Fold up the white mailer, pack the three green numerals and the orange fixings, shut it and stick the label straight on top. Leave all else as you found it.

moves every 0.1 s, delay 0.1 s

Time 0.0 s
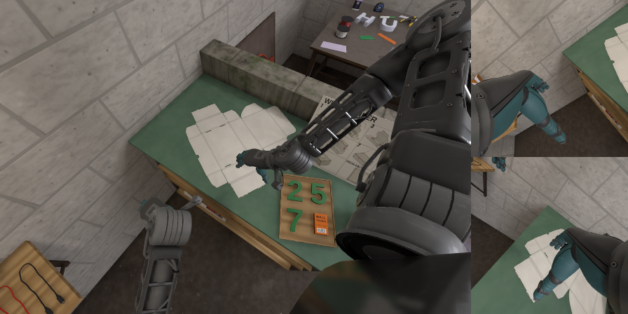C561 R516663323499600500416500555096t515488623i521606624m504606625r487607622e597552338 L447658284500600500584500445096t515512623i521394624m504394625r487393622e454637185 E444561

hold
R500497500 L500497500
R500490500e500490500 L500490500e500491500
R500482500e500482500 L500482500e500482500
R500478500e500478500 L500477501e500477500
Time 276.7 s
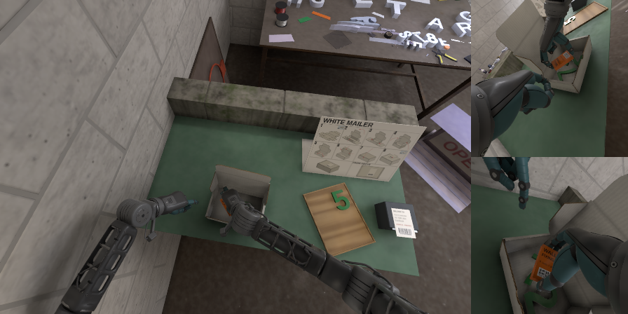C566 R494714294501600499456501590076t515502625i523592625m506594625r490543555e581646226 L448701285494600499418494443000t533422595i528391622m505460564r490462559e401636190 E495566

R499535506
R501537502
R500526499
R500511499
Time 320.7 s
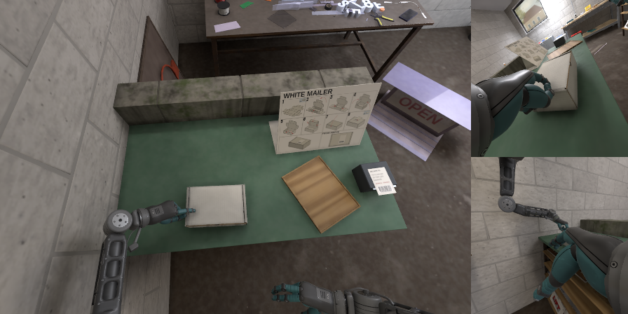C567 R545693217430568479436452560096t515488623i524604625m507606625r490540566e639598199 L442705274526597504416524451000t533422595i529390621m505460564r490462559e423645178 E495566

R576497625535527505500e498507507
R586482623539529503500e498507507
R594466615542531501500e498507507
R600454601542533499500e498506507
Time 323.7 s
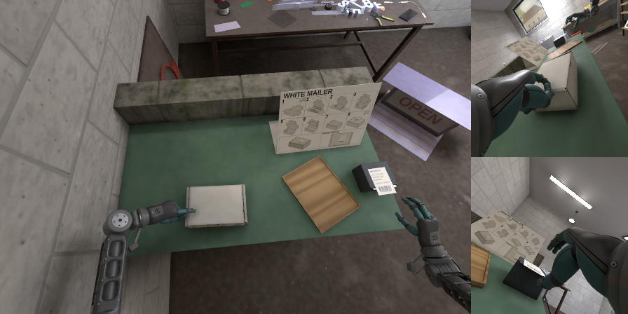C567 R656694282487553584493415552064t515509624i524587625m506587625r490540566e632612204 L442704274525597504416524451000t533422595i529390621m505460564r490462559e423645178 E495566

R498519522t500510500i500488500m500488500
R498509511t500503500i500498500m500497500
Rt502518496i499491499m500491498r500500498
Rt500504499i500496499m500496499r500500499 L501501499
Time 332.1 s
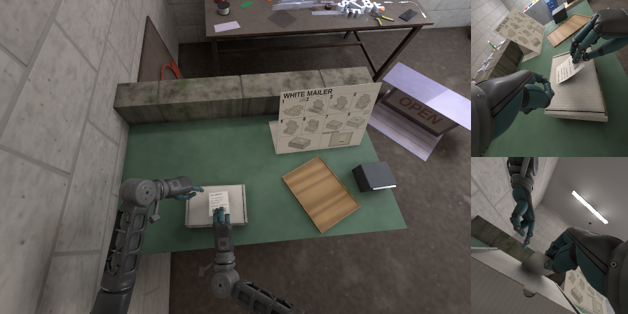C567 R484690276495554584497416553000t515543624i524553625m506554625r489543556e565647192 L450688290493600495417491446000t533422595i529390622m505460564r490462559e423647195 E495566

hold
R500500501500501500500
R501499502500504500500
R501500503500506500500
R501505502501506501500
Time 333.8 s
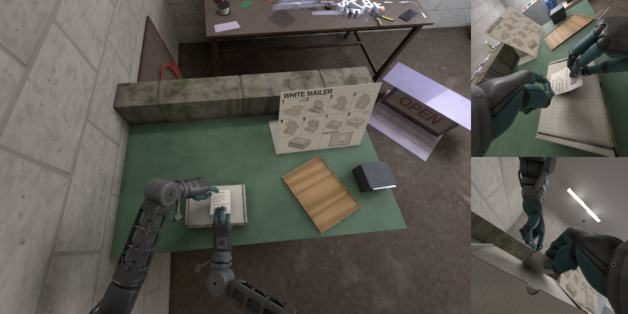C567 R484691278502553585502415553000t515543624i524553625m506554625r489543556e560647192 L466695292492600495417491445000t533422595i529390622m505460564r490462559e424648198 E495566

L504503500
hold
hold
hold
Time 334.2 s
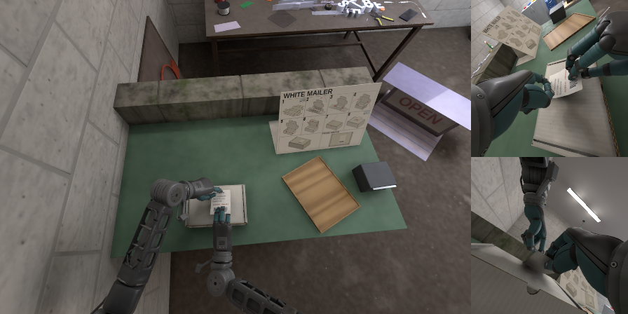C567 R485692278502553585502415553000t515543624i524553625m506554625r489543556e560648192 L468696292492600495417491446000t533422595i529390622m505460564r490462559e425648198 E495566

L500504499
L500509500
L500511499
L499509500i500499499
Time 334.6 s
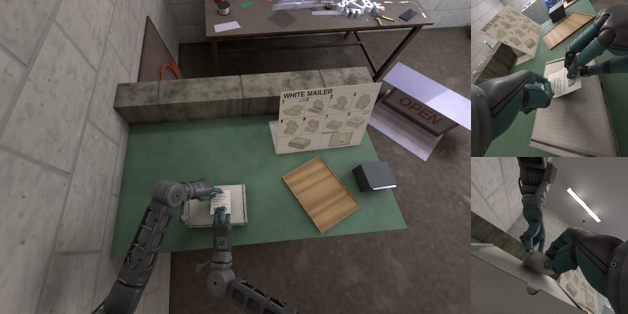C567 R485692278502553585502415553000t515542624i524553625m506554625r489543556e560648192 L468698292493600495417491446000t533422595i529390622m505460564r490462559e425648198 E495566

L498508498
Li498500500
L499505498i498502501
L499504498
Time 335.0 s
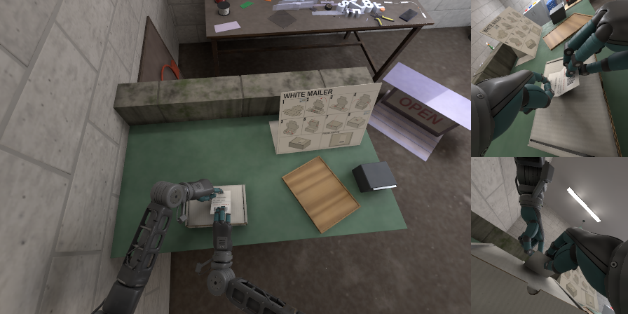C567 R485692278502553585502415553000t515542624i524553625m506554625r489543556e560648192 L468699292495600496416493446000t533422595i530388621m505460564r490462559e424648198 E495566

Li498503501
hold
Li498504501
hold
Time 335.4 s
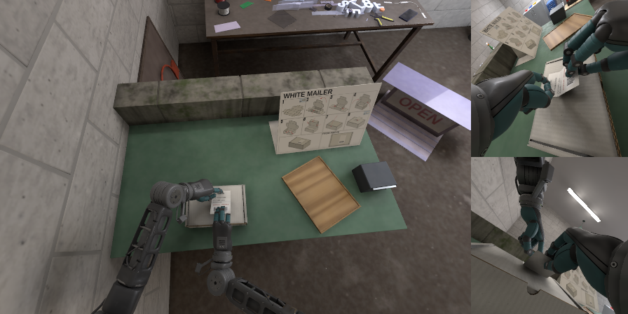C567 R485692278502553585502415553000t515542624i524553625m506554625r489543556e560648192 L468699292495600496416493446000t533422595i530388620m505460564r490462559e424648197 E495566

Rt501509497i499494498m500495498 Li497504502
Rt500503499i500498499m500498499
Rt500499500i500501500m500501500 L499505499
Rt500497500i500503500m500504500 Li498505502
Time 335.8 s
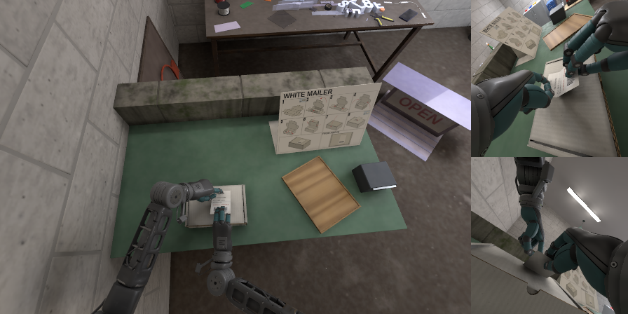C567 R485692278502553585502415553000t515541625i524553625m506554625r489543556e560648192 L468699292495600496416493446000t533422595i529388621m505460564r490462559e424648197 E495566

R500500499t500495500i500505500m500506500
Rt500483499i500516500m500516500r500498504 Li498506502
Rt501471498i500522500m500522500r500499505
Rt501472497i499519500r501499505
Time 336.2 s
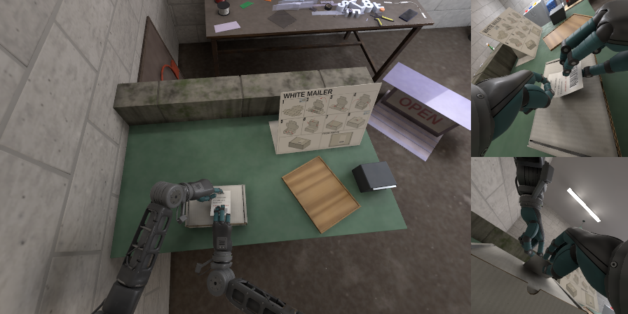C567 R485692278502553585502415553032t515523625i524569625m506570625r489542559e560648192 L468699292495600496416494446000t533422595i529389621m505460564r490462559e424648197 E495566

Rt501479497r501499505 Li497506502
Rr500499505
Rt500495498i500501500r500499504 Li497505502
Rt499497499
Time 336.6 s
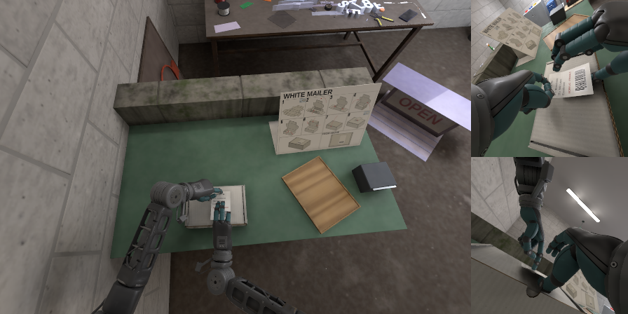C567 R485691278502552585502415552057t516508622i523579625m506579625r490540565e559648193 L468699292495600496416494446000t533422595i529391621m505460564r490462559e424648197 E495566

Rt499499500
Rt499500500
Rt499502500
hold
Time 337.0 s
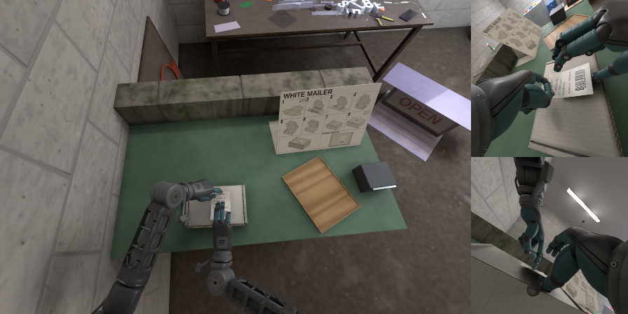C567 R485692278502552585502415552055t515509622i523579625m506579625r490540566e559648192 L468699292495600496416494446000t533422595i529390621m505460564r490462559e424648197 E495566

Rt499502500
Rt499502501
Rt499502501
Rt500503501 Li498505502
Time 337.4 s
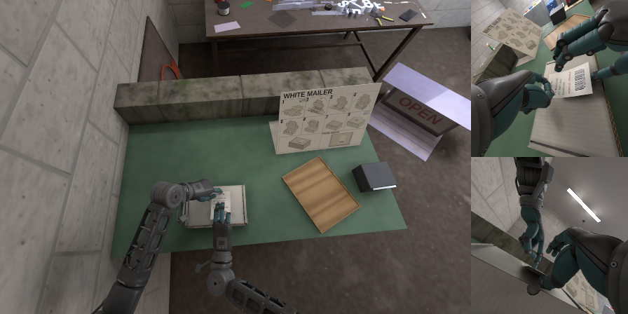C567 R484692278502553585502415553053t515512623i523579625m506579625r490540566e560648192 L468699292495600496416494446000t533422595i528390621m505460564r490462559e424648197 E495566

Rt500504500
R501499500t500504500
R501497499
R500496499
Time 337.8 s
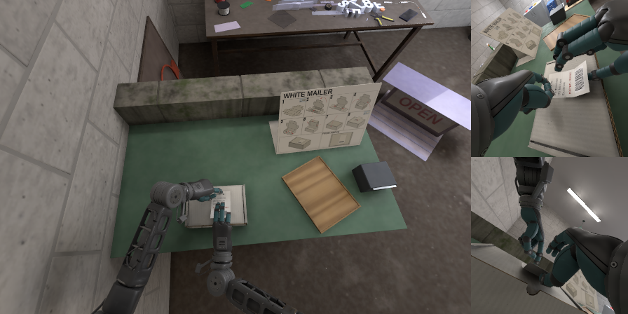C567 R485691277502553585502415553048t516516623i523579625m506579625r490540566e560647192 L468699292495600496416494446000t533422595i529390621m505460564r490462559e424648197 E495566

R500496499
R500496498t499501501
R500497497t499500501
R500497497
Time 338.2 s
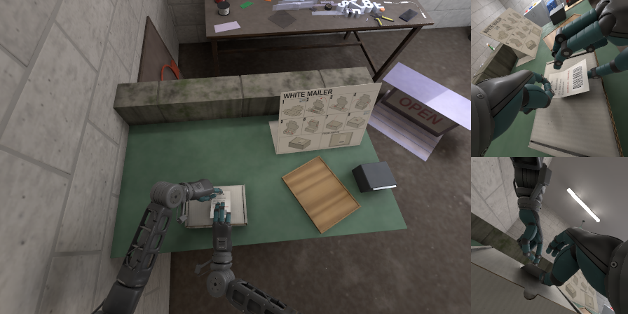C567 R485690277502553585502415553048t516517624i523579625m506579625r490540566e560647191 L468699292495600496416494446000t533422595i529390621m505460564r490462559e424648197 E495566

R500496497
R500496497
R500497495t498499500 Li498504502
R500498490
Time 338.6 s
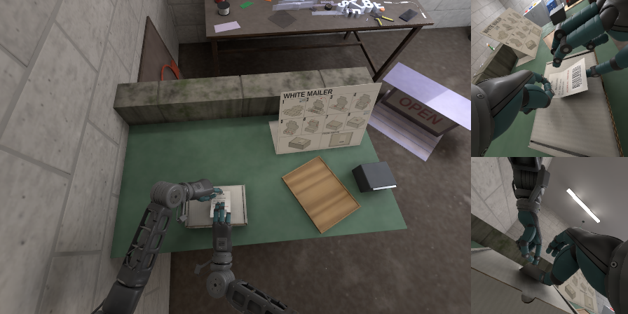C567 R485688277502552585502415552049t515516625i523579625m506579625r490540566e561647190 L468699292495600496416494446000t533422595i529390622m505460564r490462559e424648197 E495566

R501497484499499500500
R502494474497496499500e516496486
R504492470496493499500t501499500e525495483 Li498505501
R506491476493490499500e533493483 L499506498
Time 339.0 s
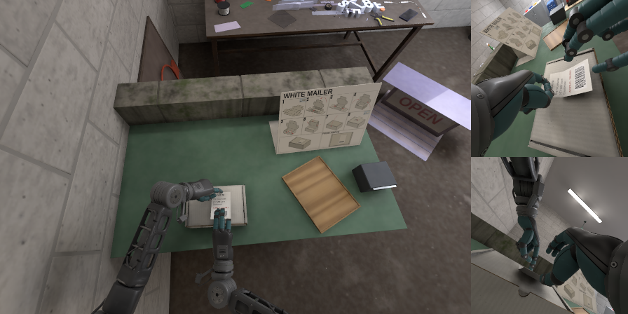C567 R486686268498555583498417555049t514515625i523579625m506579625r490540566e567646185 L468699292495600496416494446000t533422595i528390622m505460564r490462559e424648197 E495566

R507490484491487499500
R508488489491484499500
R507489491491484499500
R505493494494490499500
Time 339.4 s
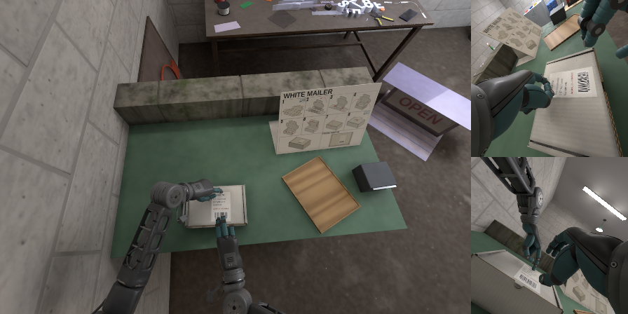C567 R488683263485564575487423563050t515514625i523579625m506579625r490540566e579643181 L468699292495600496416494446000t533422595i528389621m505460564r490462559e424648197 E495566

Li499505502
hold
hold
Li499506502
Rt516507500i501511500m500504502r500500501
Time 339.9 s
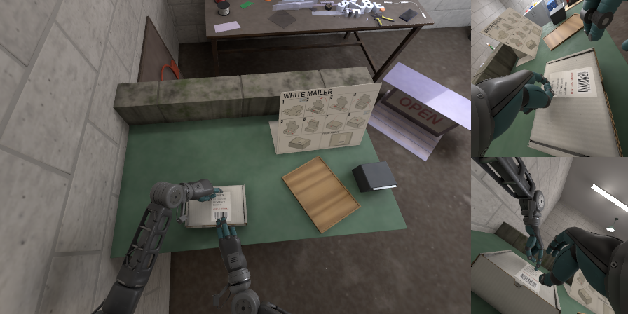C567 R488682262481567572482426565050t515514625i523579625m506579625r490540566e584641180 L468699292495600496416494446000t533422595i528389621m505460564r490462559e424648197 E495566

Rt542529493i502532495m500523503r500499516 Li500506503
Rt552551477i502546485m499546496r497525547
Rt534565461i502548474m498559481r493577546 Li500507502
Rt501561456i501528480r493597515 Li500505502
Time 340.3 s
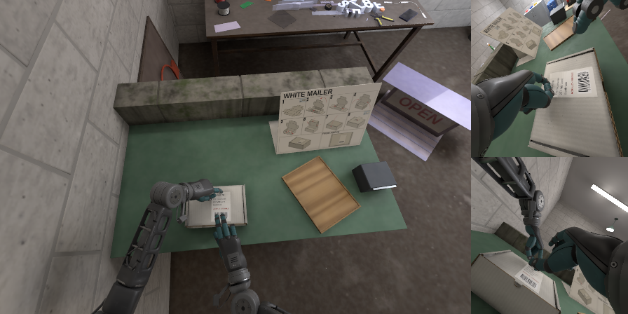C567 R488682262481567572483426565051t567552611i526620616m506617625r488551604e584641180 L468699292495600496416494445000t533422595i529389622m505460564r490462559e424648197 E495566

Rt485539471i501513488m499520487r496572485 Li499505502
Rt487517488i500506494m500510491r499528483 Li499506502
Rt494505497i500503497m500507493r500509491 Li499505501
R500502499499499500500t496503499i500502498r500506494
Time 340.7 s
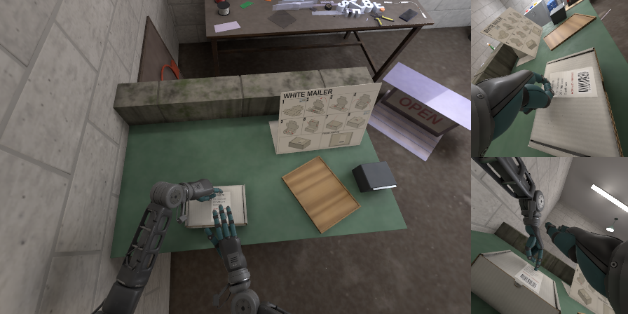C567 R488682262481567572483426565030t560602575i527642598m505650605r482639603e584641180 L468699292495600496416494445000t533422595i529390621m505460564r490462559e424648197 E495566

R500509498493498498500t496501501 Li499506502
R501516498487497495500 Li499507502
R501520497484496494500t499500500
R501521496484495495500
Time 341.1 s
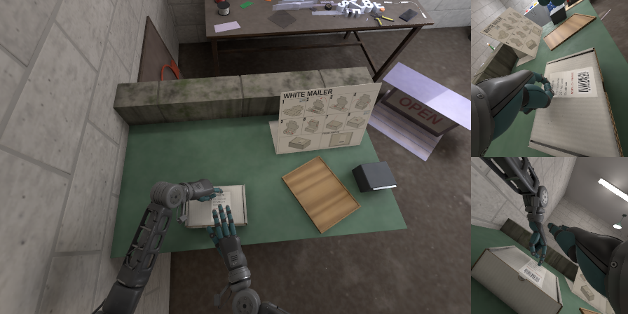C567 R488686261482576563477435572030t555603576i527643597m505653602r482645598e583640177 L468699292495600496416494445000t533422595i529390621m505460564r490462559e424648197 E495566

R501521496484495495500
R500521497484496495500e494500496 Li499508503
R500521499485496495500e494502502
R500521503486496495500
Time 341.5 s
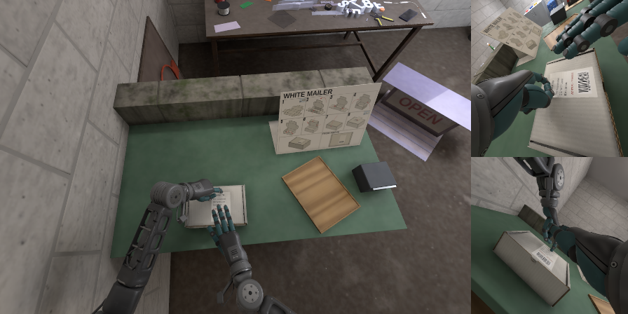C567 R489696259485589543468455583030t555604575i527643597m505653602r482645598e581640175 L468699292495600496417494445000t533422595i529390621m505460564r490462559e424648197 E495566

R500522510489497496500
R500524518492498497500
R500524521
R500522520
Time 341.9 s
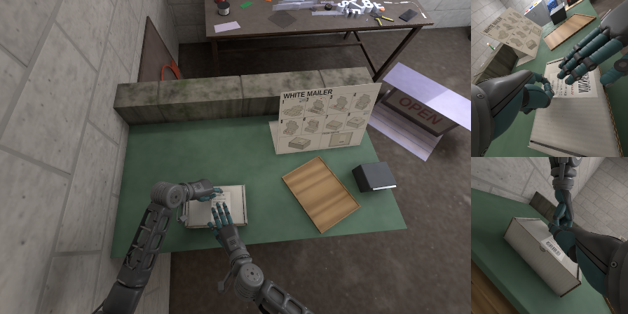C567 R489704263488595530463468587030t555604575i527643597m505653602r482645598e579643180 L468699292495600496417494445000t533422595i529390621m505460564r490462559e424648197 E495566

R499514512
hold
hold
R501500498
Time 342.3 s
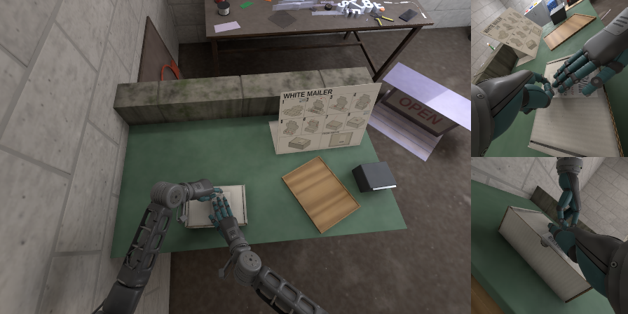C567 R488710268488595529462469587030t555604575i527643597m505653602r482645598e577645185 L468699292495600496416494445000t533422595i529390621m505460564r490462559e424648197 E495566

hold
hold
hold
R500501498
hold
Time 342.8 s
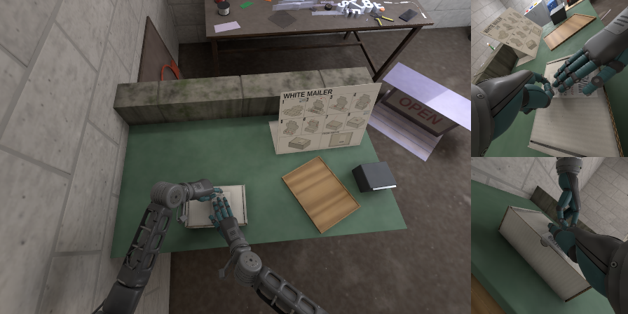C567 R488710268488595529462469587030t555604575i527643597m505653602r482645598e577645185 L468699292495600496416494445000t533422595i529390621m505460564r490462559e424648197 E495566

hold
Li500508503
hold
R500501499
R500504499 Li499508503
R500506499e504502508
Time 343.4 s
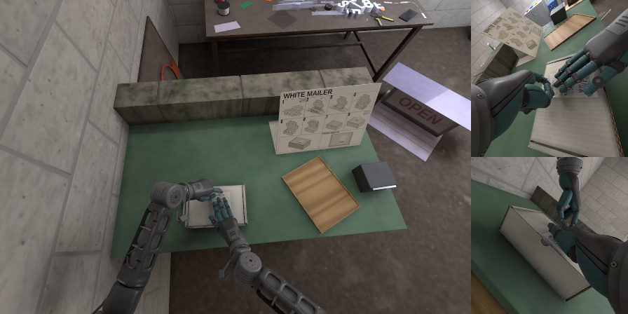C567 R488711268488595529463469587030t555604575i527643597m505653602r482645598e577645185 L468699292495600496417494445000t533422595i529390622m505460564r490462559e424648197 E495566

R500506500e506503511
R501506500e505502509 Li499507502
R500506499e501501504
R501507498e499500501
